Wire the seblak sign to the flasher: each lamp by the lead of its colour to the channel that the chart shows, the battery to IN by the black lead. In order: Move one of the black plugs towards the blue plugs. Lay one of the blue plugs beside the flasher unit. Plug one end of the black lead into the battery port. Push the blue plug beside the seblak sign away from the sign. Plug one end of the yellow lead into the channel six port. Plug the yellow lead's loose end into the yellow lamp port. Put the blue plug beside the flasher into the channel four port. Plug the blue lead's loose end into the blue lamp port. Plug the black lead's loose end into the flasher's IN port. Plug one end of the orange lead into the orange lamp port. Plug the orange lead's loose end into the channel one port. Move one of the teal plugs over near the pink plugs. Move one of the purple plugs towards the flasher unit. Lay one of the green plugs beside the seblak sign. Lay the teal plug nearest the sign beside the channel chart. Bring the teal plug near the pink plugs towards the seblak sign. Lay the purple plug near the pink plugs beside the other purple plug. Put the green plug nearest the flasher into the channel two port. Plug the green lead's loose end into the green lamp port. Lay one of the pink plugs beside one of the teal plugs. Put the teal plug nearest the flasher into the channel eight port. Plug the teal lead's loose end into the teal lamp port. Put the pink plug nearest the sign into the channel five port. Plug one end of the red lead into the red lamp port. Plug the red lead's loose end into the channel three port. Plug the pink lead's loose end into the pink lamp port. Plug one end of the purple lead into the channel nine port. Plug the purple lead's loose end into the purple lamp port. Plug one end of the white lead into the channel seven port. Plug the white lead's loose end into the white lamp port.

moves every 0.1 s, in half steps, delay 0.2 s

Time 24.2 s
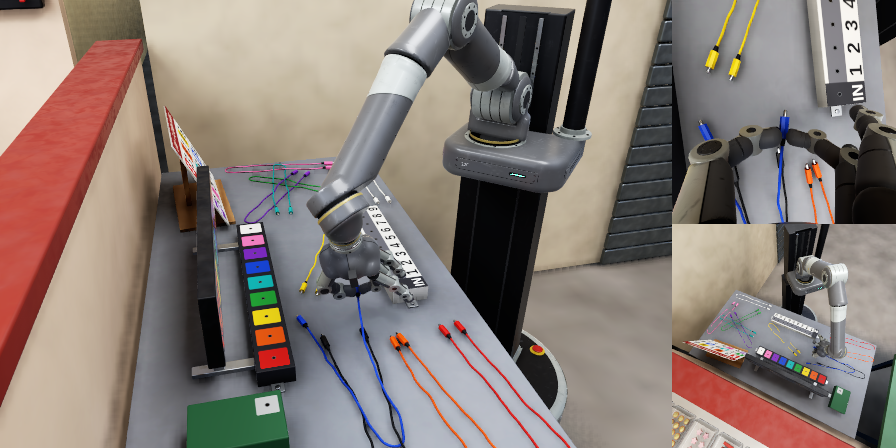C529 R510669482519590538598481497004t500485659i530594677m500513660r470598675e545541511

R512546503503512497500
R505540502501504497500
R500532500
R500526500500500500500
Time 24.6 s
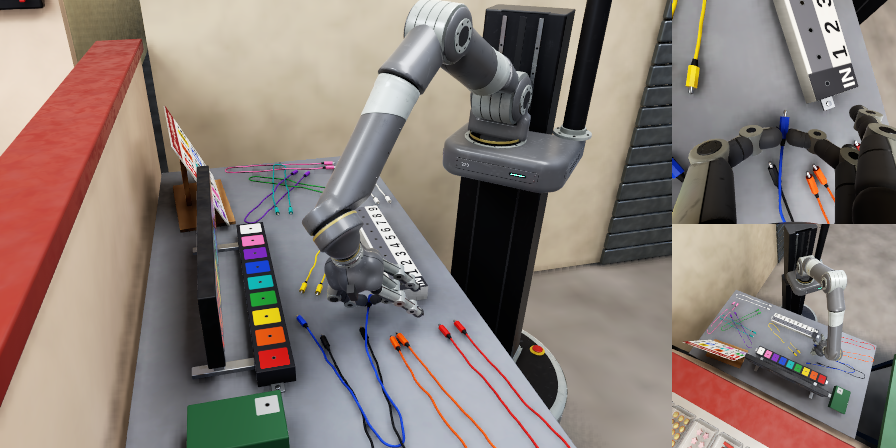C529 R514678483527588539596477485004t500485659i530594677m500513660r470598675e543547508

R500518500
R500510500
R500506500
hold
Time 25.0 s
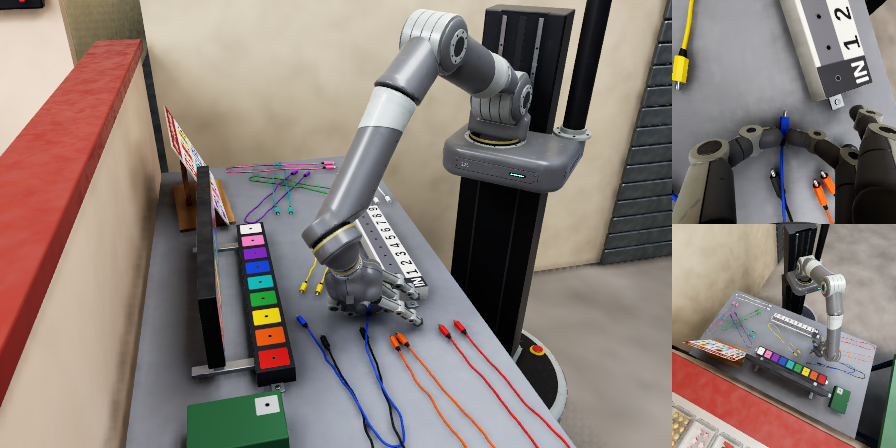C529 R514682483527588539596477485004t500485659i530594677m500513660r470598675e541550507

hold
Rt500520486m500471479r500499500
Rt500510494m500484491
Rt500499500m500499500r500501500
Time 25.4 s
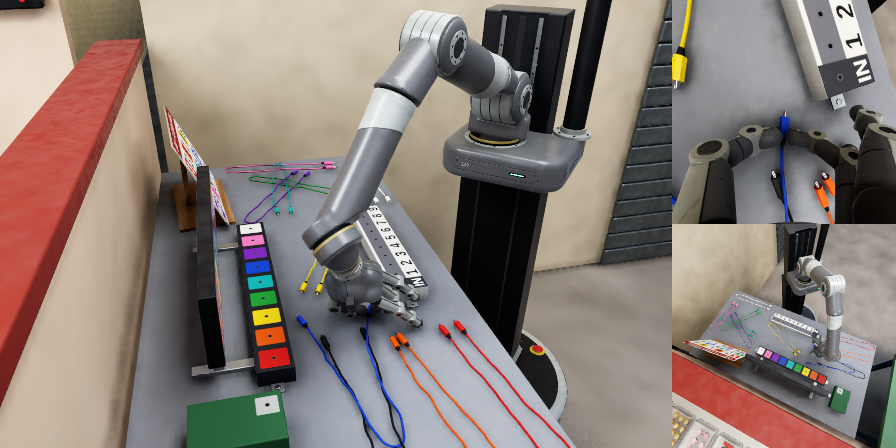C529 R514683483527588539596477485004t500485659i530594677m500513660r470598675e541551507

Rt500498500m500501500r500501500
Rt500497500m500503500
Rt500495500m500505500
Rt500491500i500510495m500509500r500508495
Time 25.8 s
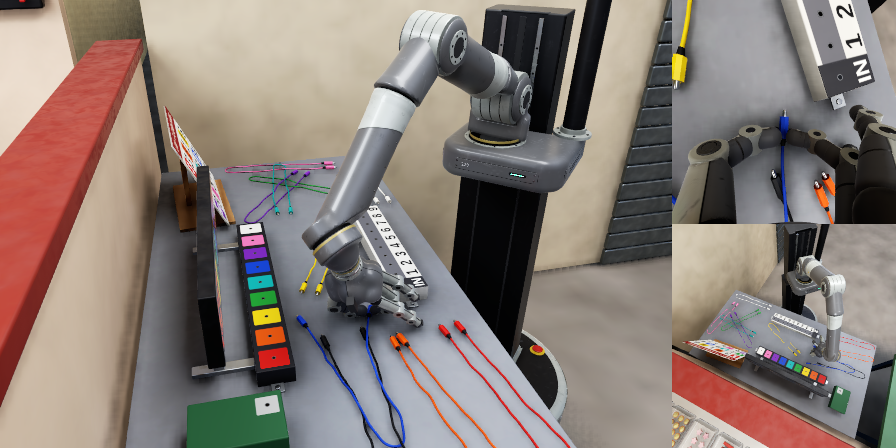C529 R514683483527588539596477485006t500484659i530594677m500513661r470598675e541551507

Rt500490499i500517491r500514491
Rt500491500i500517490r500520487
Rt500493499i500516489m500502499r500516489
Ri500514489r500513490
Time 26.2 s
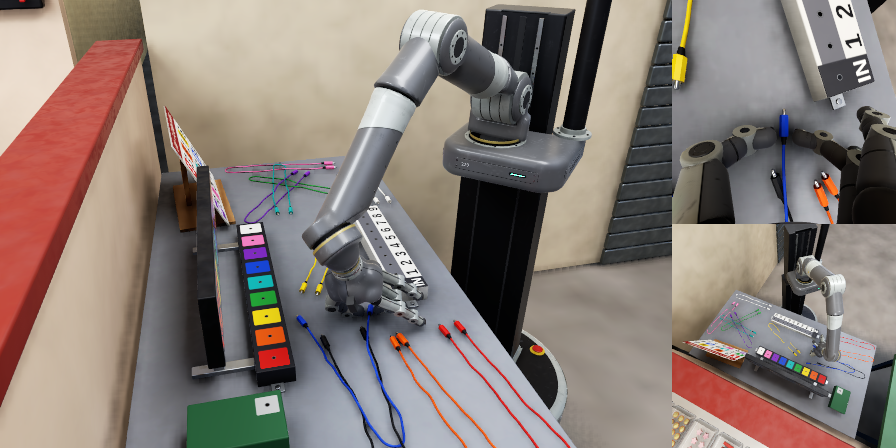C529 R514683483527588539596478485022t500476658i530608669m500522661r470610668e541550507

R500500500t500497500i500512491
Ri500508494r500505496
R500498500t500500501i500504497
Rt500501501r500501499
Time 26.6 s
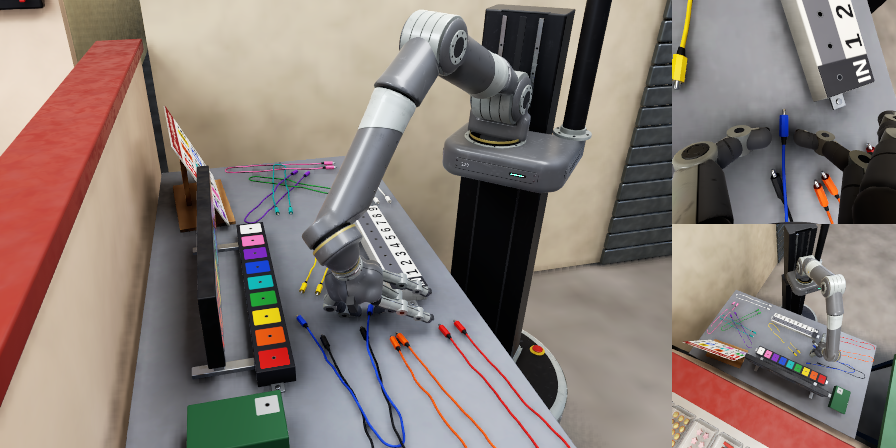C529 R514683483527588539596478485026t500473657i530624658m500522660r470623658e541550507

R500490500t500503501
R500480500
R501464502t500503500r500503497
R501450502
